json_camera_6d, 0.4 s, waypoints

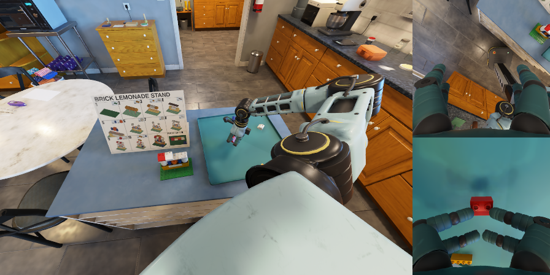R 160 16 743, 0 61 79, 59 -64 49, 20, tips 19 -17 109, 19 19 109, -19 9 105, -19 -10 104. L -465 114 14, 0 61 79, 75 -52 40, 112, tips 19 66 131, 19 -66 131, -19 -66 131, -19 66 131. Base. Head -41 52. Camera 646, 0 -61 -79
{"right": {"position": [0.160, 0.016, 0.743], "rotation": [-0.805, -0.471, 0.361, 0.593, -0.638, 0.491], "gripper": 0.020, "thumb": [0.019, -0.017, 0.109], "index": [0.019, 0.019, 0.109], "middle": [-0.019, 0.009, 0.105], "ring": [-0.019, -0.010, 0.104]}, "left": {"position": [-0.465, 0.114, 0.014], "rotation": [-0.661, -0.594, 0.458, 0.750, -0.524, 0.403], "gripper": 0.112, "thumb": [0.019, 0.066, 0.131], "index": [0.019, -0.066, 0.131], "middle": [-0.019, -0.066, 0.131], "ring": [-0.019, 0.066, 0.131]}, "base": [0.000, 0.000, 0.000], "head": [-0.722, 0.915]}

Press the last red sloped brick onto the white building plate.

{"right": {"position": [-0.001, 0.010, 0.659], "rotation": [-0.537, -0.668, 0.515, 0.843, -0.426, 0.327], "gripper": 0.005, "thumb": [0.019, -0.011, 0.105], "index": [0.019, 0.010, 0.104], "middle": [-0.019, 0.009, 0.105], "ring": [-0.019, -0.010, 0.104]}, "left": {"position": [-0.466, 0.114, 0.015], "rotation": [-0.661, -0.594, 0.459, 0.750, -0.525, 0.401], "gripper": 0.112, "thumb": [0.019, 0.066, 0.131], "index": [0.019, -0.066, 0.131], "middle": [-0.019, -0.066, 0.131], "ring": [-0.019, 0.066, 0.131]}, "base": [0.000, 0.000, 0.000], "head": [-0.719, 0.915]}
